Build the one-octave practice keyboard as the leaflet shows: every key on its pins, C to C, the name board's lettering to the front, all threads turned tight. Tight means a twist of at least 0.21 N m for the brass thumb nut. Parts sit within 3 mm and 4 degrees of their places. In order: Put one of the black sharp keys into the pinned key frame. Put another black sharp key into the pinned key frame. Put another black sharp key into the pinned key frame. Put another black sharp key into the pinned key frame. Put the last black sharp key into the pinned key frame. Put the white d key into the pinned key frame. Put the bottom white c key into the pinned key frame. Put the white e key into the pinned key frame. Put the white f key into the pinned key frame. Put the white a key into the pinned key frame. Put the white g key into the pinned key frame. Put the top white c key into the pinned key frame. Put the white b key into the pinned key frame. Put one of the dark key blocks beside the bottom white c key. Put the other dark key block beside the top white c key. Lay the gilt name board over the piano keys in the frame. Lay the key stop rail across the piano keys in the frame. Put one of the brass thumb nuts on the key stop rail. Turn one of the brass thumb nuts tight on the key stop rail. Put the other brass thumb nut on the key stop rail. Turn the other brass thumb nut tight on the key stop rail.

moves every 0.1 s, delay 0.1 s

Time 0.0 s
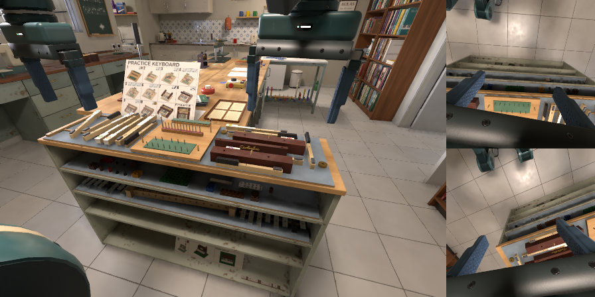C532 R525530318499600499408500540110e569490260 L424533336500600500408500540110e394491268 E524532

hold
R500498500 L500498500
R500492500e500492500 L500492500e500492500
R500484500e500483500 L500484500e500483500
R500477500e500479500 L500477500e500478500
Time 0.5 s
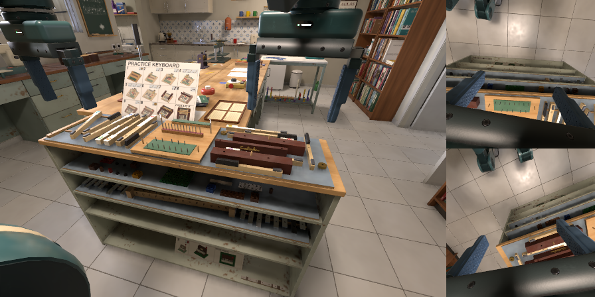C532 R525530318499600499408500540110e569490260 L424533336500600500408500540110e394491268 E524532

R500474500e498478500 L500474500e501478500
R500477500e499479500 L500476500e501479500
R500479500e500480500 L500479500e500480500
R500479500e500480500 L500480500e500480500
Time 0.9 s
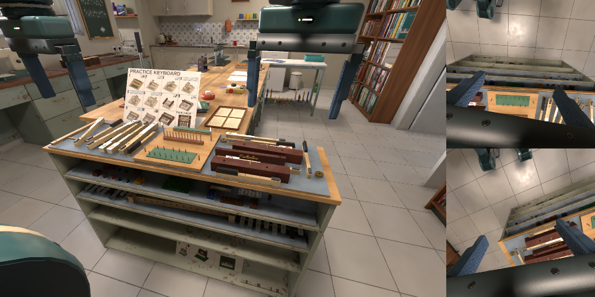C532 R525528318500600499408500540110e568489260 L424531336499600500408500540110e395491268 E524532

R500480500e500480500 L500481500e500480500
R500482500e500480500 L500482500e500480500
R500482500e501480500 L500482500e500480500
R500486500e502481500 L500485500e498481500
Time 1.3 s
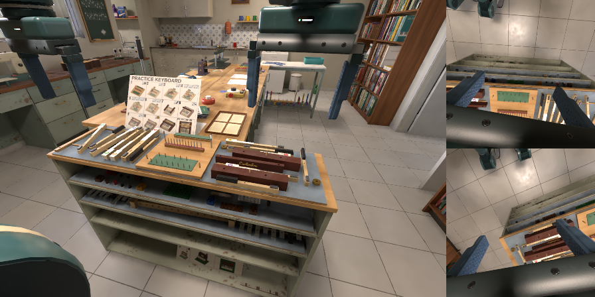C532 R525528318500600499408500540110e568489260 L424532336499600500408500540110e395491268 E524532

R500493500e502488500 Le498489500
L500499500
hold
hold
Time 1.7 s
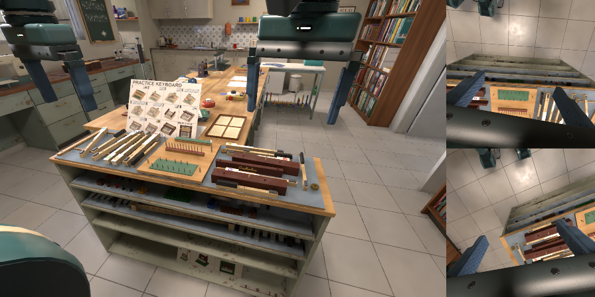C532 R525530318499600499408500540110e569490260 L424533336500600500408500540110e394491268 E524532

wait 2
B501501500
B502504501
B505507502
B507511502
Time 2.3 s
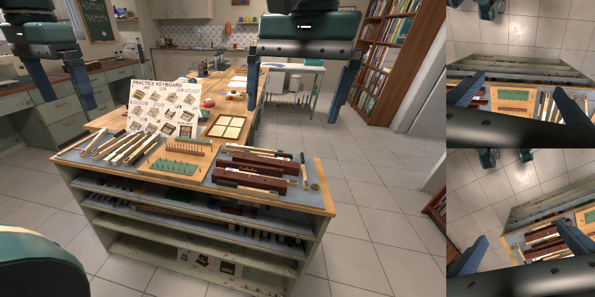C532 R525530318499600500408500540110e568490261 L424533336499600500408500540110e394491269 E524532

B509514503
B510517503
B512519504
B514522505
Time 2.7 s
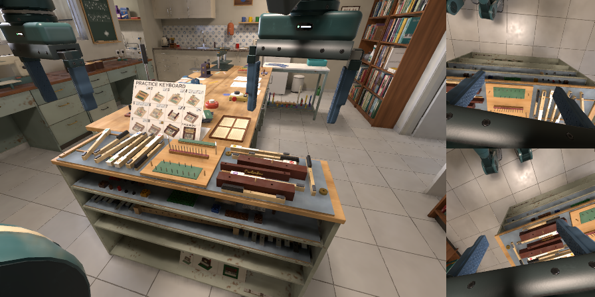C532 R525530318499600500408500540110e568490261 L424533336499600500408500540110e393491269 E524532

B516525505
B518527506
B519529506
B520531507
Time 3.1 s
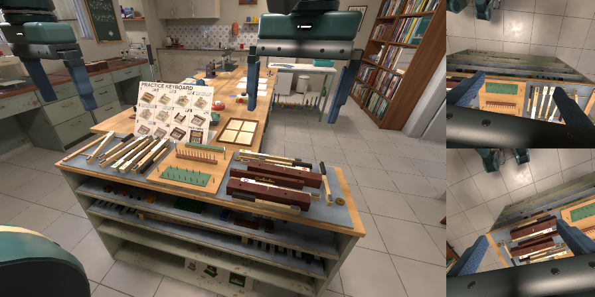C532 R525530318499600499408500540110e568490262 L424533336499600500408500540110e393491270 E524532

B521533507
B522535507
B523536507
B524537508
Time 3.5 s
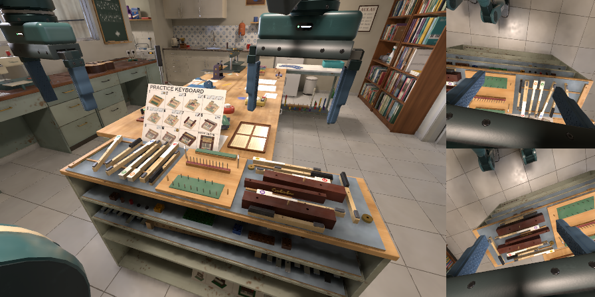C532 R525530318500600499408500540110e568490262 L424533336500600500408500540110e393491270 E524532

R500500500 B524538508
B524539508
B525539509
B525538509
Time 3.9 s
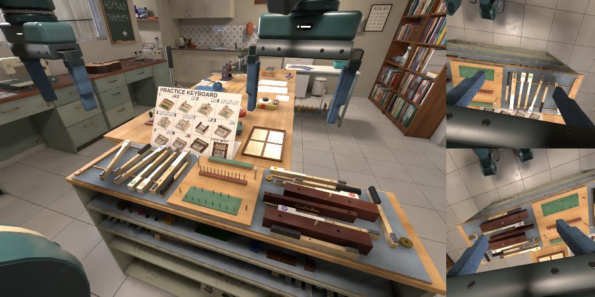C532 R525530318499600499408500540110e567490262 L424533336500600500408500540110e393491270 E524532

B524538508
B524538507
B524537507
B523536508
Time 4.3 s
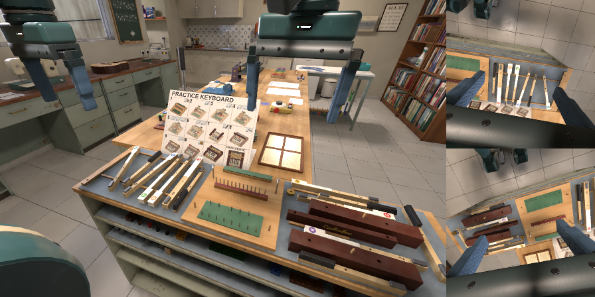C532 R525530318500600499408500540110e568490262 L424533336500600500408500540110e393491270 E524532

B522534508
B521533507
B520531506
B518529506
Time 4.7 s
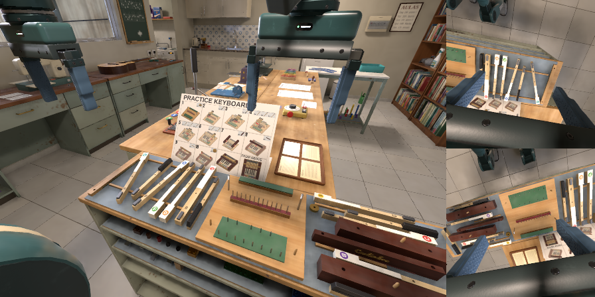C532 R525530318500600499408500540110e568490262 L424533336500600500408500540110e393491270 E524532

B517527506
B515524505
B514521504
B512518504
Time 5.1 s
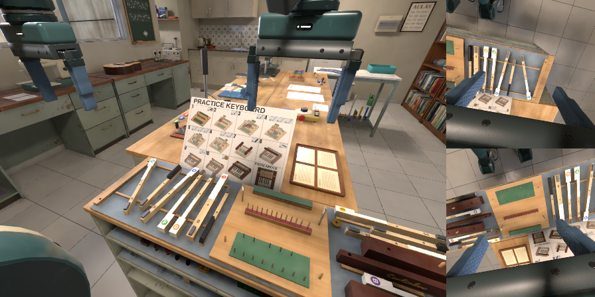C532 R525530318500600499408500540110e568490261 L424533336500600500408500540110e394491269 E524532

B510516504
B508513503
B506510502
B504506501
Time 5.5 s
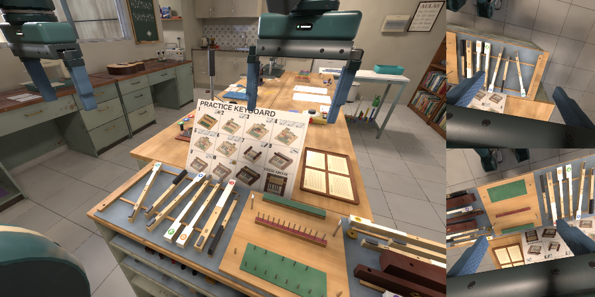C532 R525530318500600499408500540110e569490260 L424533336500600500408500540110e394491268 E524532

hold
hold
hold
E490505
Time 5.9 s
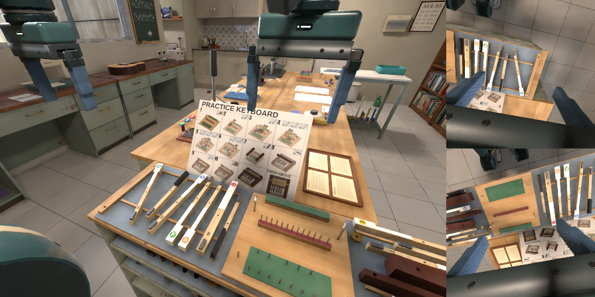C532 R525530318499600499408500540110e569490260 L424533336500600500408500540110e394491268 E524532

E465518
E436533
E417543
E420541
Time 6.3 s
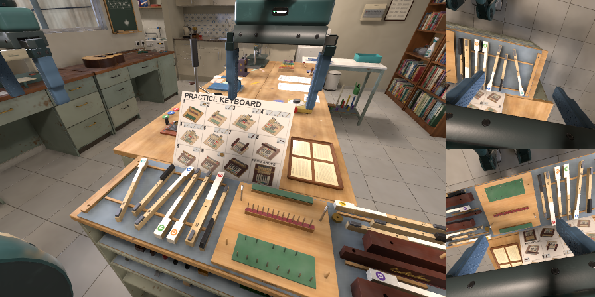C537 R509528322500600499403500524110e562487272 L406531322500600500403500524110e388489250 E514537

E444529
hold
hold
hold
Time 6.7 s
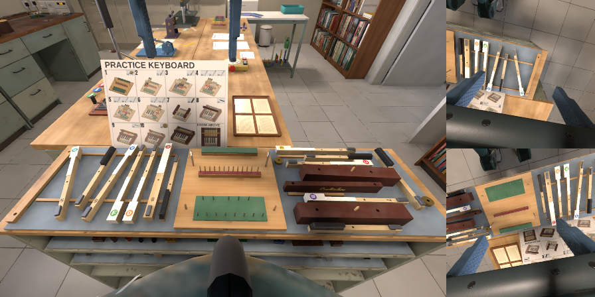C544 R486525323500600499400500500110e549485286 L386528298500600500400500500110e386486225 E500544

hold
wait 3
L499501500
L495503498500499499500
L489507496501497498500
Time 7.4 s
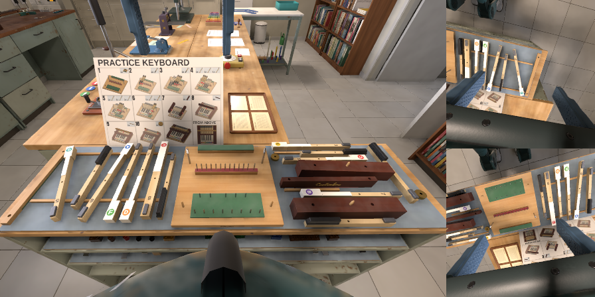C545 R485525323500600499400500500110e549484287 L385528298500600500400500499110e385487224 E500545

L484513495501495498500e487516494
L480518495501494497500e482523494
L477524494500493496500e480529494
L477531495500493496500e479534496
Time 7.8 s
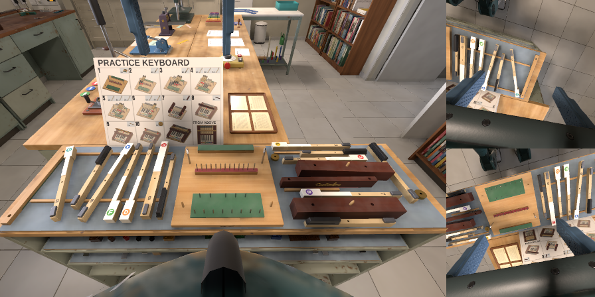C545 R485525323500600499400500499110e549485287 L378535295504600501400504491110e378497221 E500545

L480537498499493495500e478539498
L484542501499494495500e478543503
L490547506498495495500e480547509
L497549512497497496500e483549516
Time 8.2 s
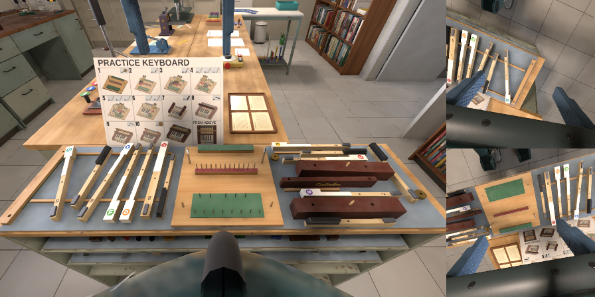C545 R485525323500600499400500499110e549485287 L370552295512599501402512482110e368516222 E500545

L505548518497499497500e487548521
L513546523498501499500e491545526
L520542527498503500500e496541531
L526536531499505501500e499538536
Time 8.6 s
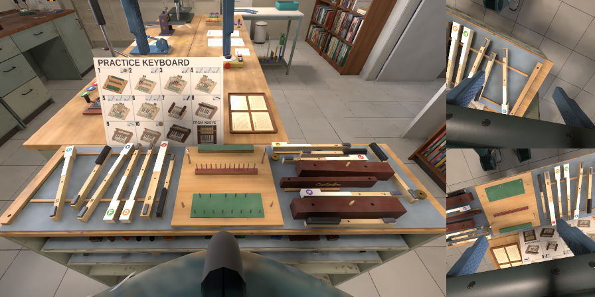C545 R485525323500600499400500500110e549484287 L373573304516599497403515481110e364536234 E500545

L529529533499505503500e503532539
L532522533500506504500e507524539
L533515532502507505500e509518536
L531511529502507506500e511515535
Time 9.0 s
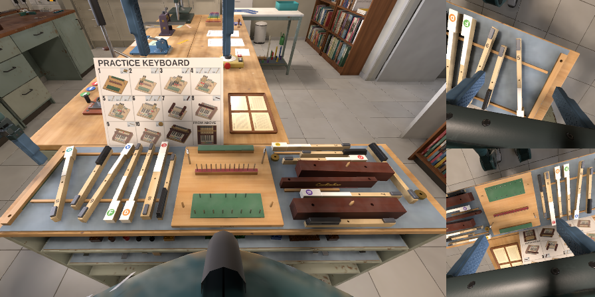C545 R485525323500600499400500500110e549485287 L386585318511599495401510489110e367548251 E500545

L528507526502506506500e511509531
L524503521503505505500e510504525
L520501516503504504500e508503518
L513500510502502503500e506501513
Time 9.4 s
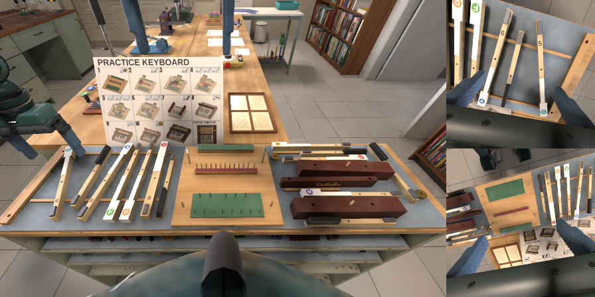C545 R485525323500600499400500499110e549484287 L398587329502600498400502498110e372550263 E500545

L507500506
L503500502500501500500
hold
hold
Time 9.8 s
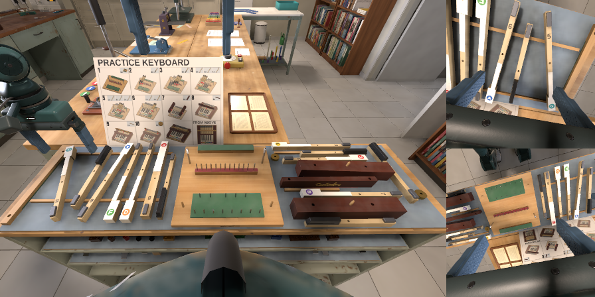C545 R485525323500600499400500499110e549484287 L401587331500600499400500500110e373551265 E500545

hold
R501500500500500500460 L500500500500500500460
R506499500500500500460 L500500500500500500460
R514498501500500500460 L501501501500500500460
R527498501500500500460 L501506501500500500460
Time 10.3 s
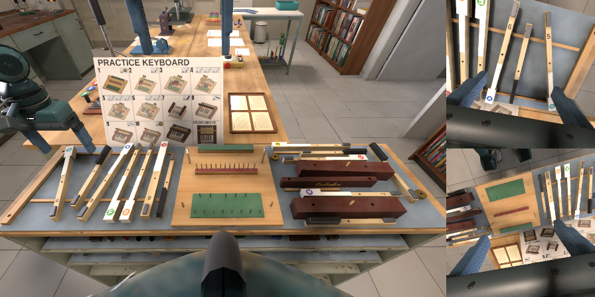C545 R487524323500600499400500500094e552484287 L401587331500600499400500500095e373551265 E500545

R540499501500500500460 L501513501500500500460
R551499502500500500460e546497493 L501515500500500500460
R557499502500500500460e549499490 L500515500501499500460
R560499502499500500461e549504489 L500515500501499500460
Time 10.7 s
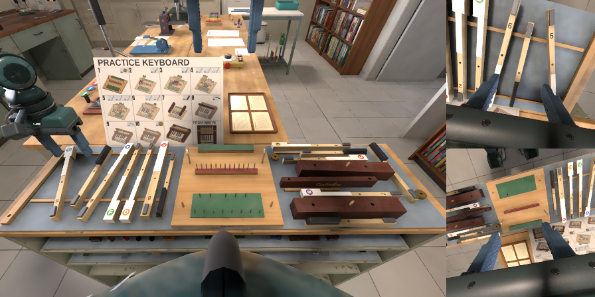C545 R506524324500600500400500500058e572484284 L402593332500600499400500500059e372552264 E500545

R561500502e547507487 L500516500
R561500502500500499500e545509486 L500516501
R561500502e542511485 L500515500
R560499502e538513484 L500515500
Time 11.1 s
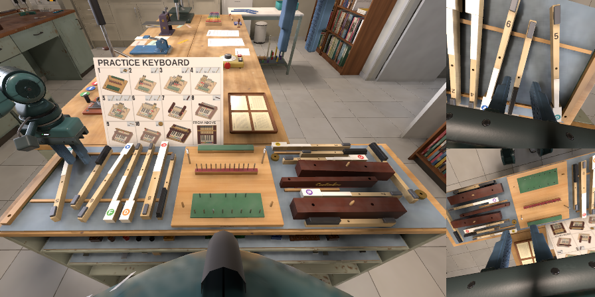C545 R533524324499600500400499499024e592488278 L401600332500600500400500500024e372554263 E500545

R560499502e535515483 L500515500
R560500502e532515483 L500515500
R561500503e529515483 L500515500
R560499503e525515484 L500513500
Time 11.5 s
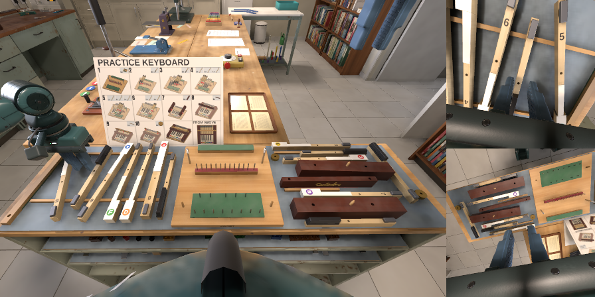C545 R560524326499600500400499499024e607495271 L402606332500600500400500500024e373556263 E500545

R560499502e522516485 L500511500
R560500502e519515486 L500506500
R561500503e516513488
R561501503e513511489 L500500500
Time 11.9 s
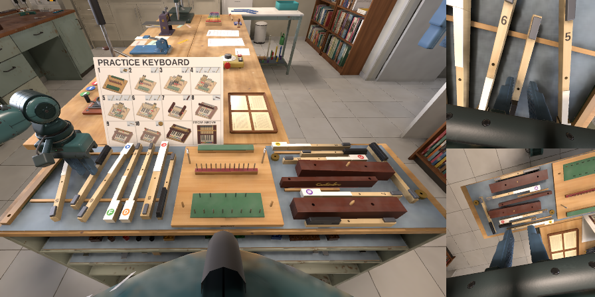C545 R587524327499600500400499499024e616501264 L402610332500600500400500500024e373557262 E500545

R560506503e511509489
R554518502e512513490
R548532502e514519490
R539544503e515524490
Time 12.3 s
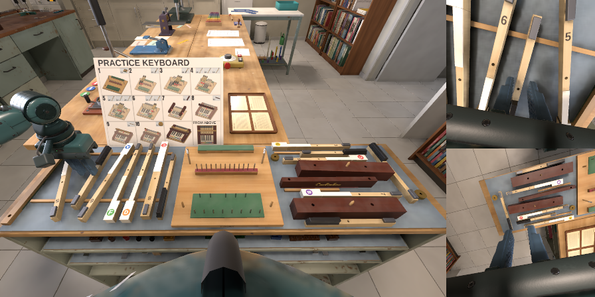C545 R612530327499600499400499499024e622508260 L402610332500600500400500500024e373557262 E500545

R530551502501499499500e515526489
R521555501e513525489
R516558501
R512559501500500500500
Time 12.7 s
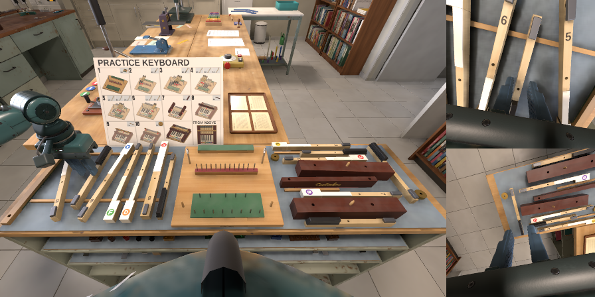C545 R624553328500600500400500499024e628519256 L402610332500600500400500500024e373557262 E500545

R510560501
R507559500
R505560500e505523497
R503561500
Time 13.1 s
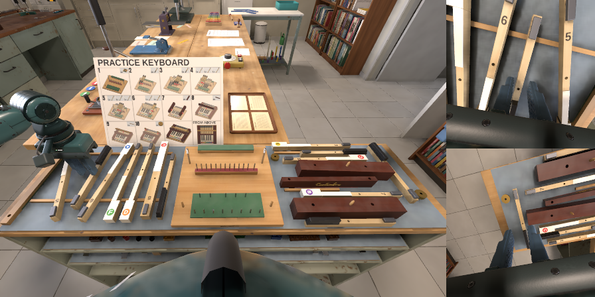C545 R628580328500600499400500499024e630529254 L402610332500600500400500500024e373557262 E500545

R502560500
R501553500
R500544500
R500531500
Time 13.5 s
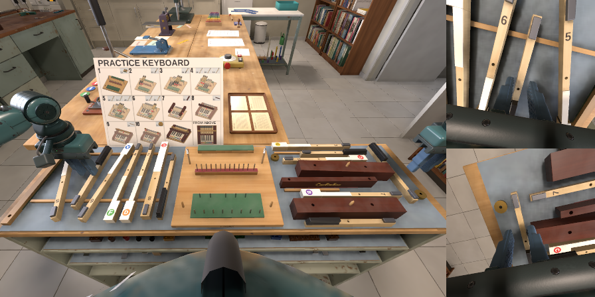C545 R629605328500600499400500499024e630535256 L401610332500600500400500500024e373557262 E500545

R500518500
R500508501
hold
hold
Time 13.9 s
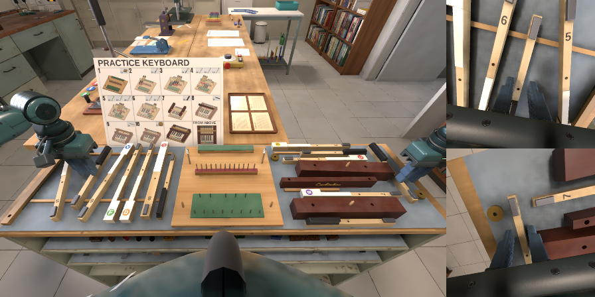C545 R629612328500600500400500499024e630536257 L402610332500600500400500500024e373557262 E500545

hold
hold
R500502499
R501505499
R501508499
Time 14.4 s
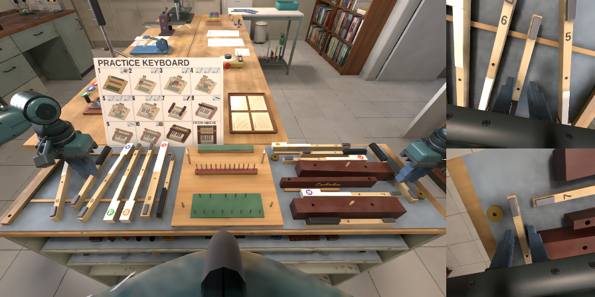C545 R629613328500600500400500499024e630536257 L402610332500600500400500500024e373557262 E500545

R500510499
R500510499
R500509500
R500506500
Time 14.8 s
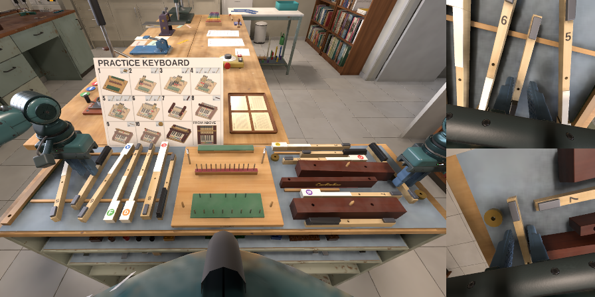C545 R629618328500600500400500499024e630537258 L402610332500600500400500500024e373557262 E500545

hold
hold
R499500501500500501476
hold
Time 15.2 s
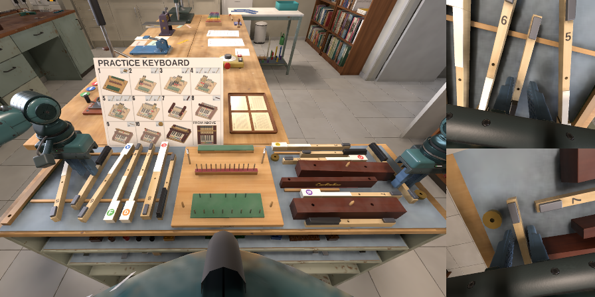C545 R629618328499600500400499499023e630537258 L402610332500600500400500500024e373557262 E500545

R500500500
hold
hold
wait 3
R500493500
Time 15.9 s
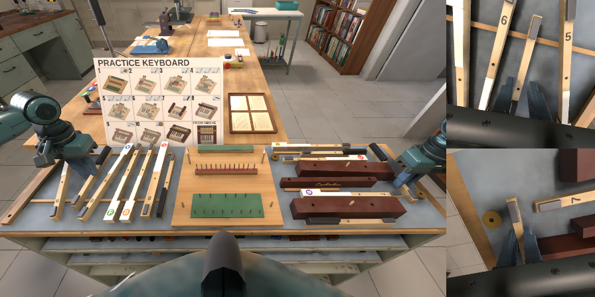C545 R629618328499600500400499499011e630537258 L402610332500600500400500500024e373557262 E500545

R500484500
R497472501500498500500
R493461501500496500500
R481453503500489499500
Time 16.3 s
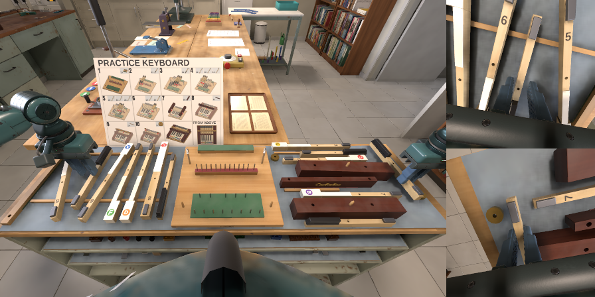C545 R628609328499600500400499497011e630535255 L401610332500600500400500500024e373557262 E500545

R469454505500482499500
R458464507500475500500
R452476508499468500500e493487516
R450487509499465500500
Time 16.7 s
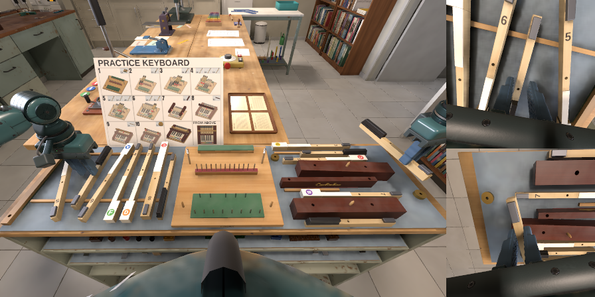C545 R613591331500600500406500466011e629530259 L401610332500600500400500500024e373557262 E500545

R451494509500465500500
R451498508500465501500
R452500508500465501500
R452500508500465500500e485491525
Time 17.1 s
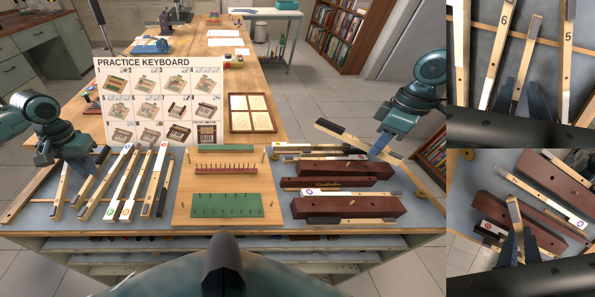C545 R591588334500600499437499422011e624527269 L402610332500600500400500500024e373557262 E500545

R452500508500465500500e482491527
R453500508500465501500e481493526
R452500508500465501500e478494527
R452499508501465500500
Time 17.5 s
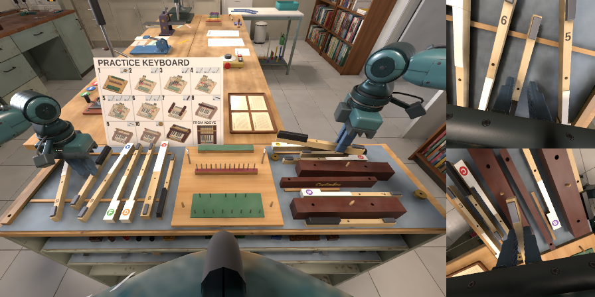C545 R570589338500600499488499401011e614524281 L401610332500600500400500500024e373557262 E500545

R452500508501465500500
R452500508500465501500
R452500509500465501500
R453500509500464500500e467498524
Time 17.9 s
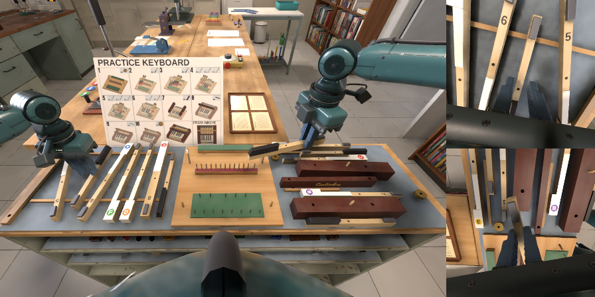C545 R548589341500600499541499409011e602524293 L402610332500600500400500500024e373557262 E500545

R453500508500465500500e466499522
R452499508501465501500e464501521
R452500508501464501500e462502519
R450500509500465500500e457504518
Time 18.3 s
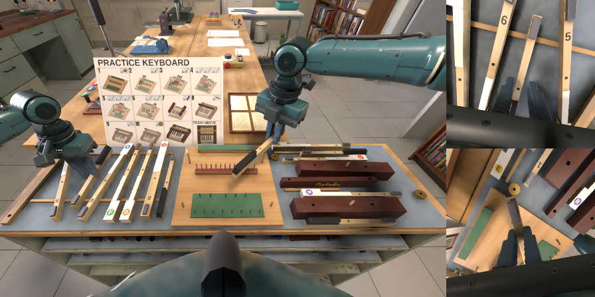C545 R527589345500600499583500444011e585524303 L402610332500600500400500500024e373557262 E500545

R447501509500466500500e454506516
R445505509501470500500e450509514
R444509510501476500500e446510510
R452516509501484500500
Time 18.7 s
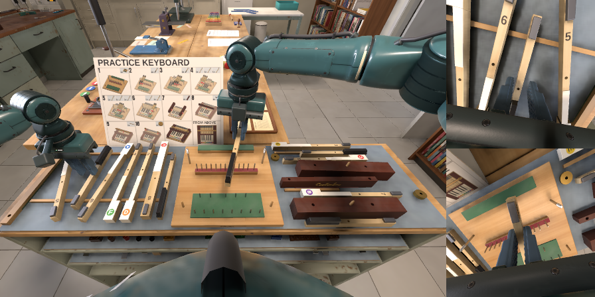C545 R503590349500600499599500489011e562528309 L401610332500600500400500500024e373557262 E500545

R463521507501491501500
R480520504
R494516502
R500509501500500500500
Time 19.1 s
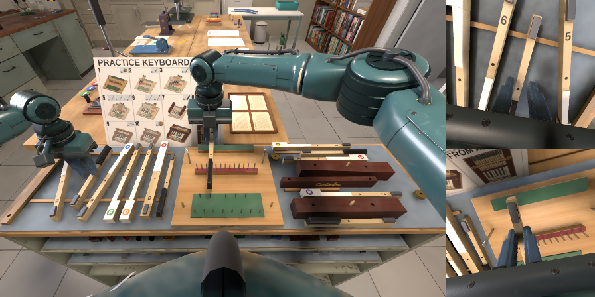C545 R490598351500600500600500501011e551534310 L402610332500600500400500500024e373557262 E500545

hold
hold
R501501500499500500500 L500503500
R501503500498500500500 L501507501500501501500
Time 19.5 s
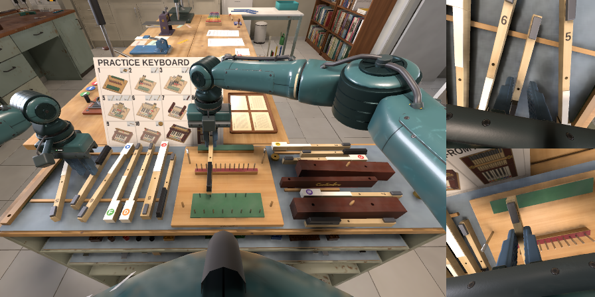C545 R490600351500600499600500501011e551534310 L402610332500600500400500500024e373557262 E500545

R500504500497500499500 L501509501
R500504500497500499500 L500510500
R501506500 L500510500
R501508500 L500509500
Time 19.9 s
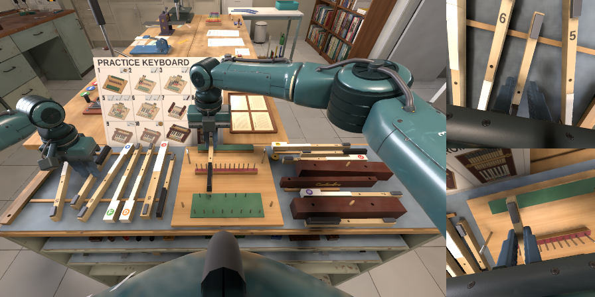C545 R490602351501600495600499501011e549536310 L402614332499600500400499500024e373558263 E500545

R501510501 L500506500
R500511501 L500502500500500500477
R500512500
R500511500
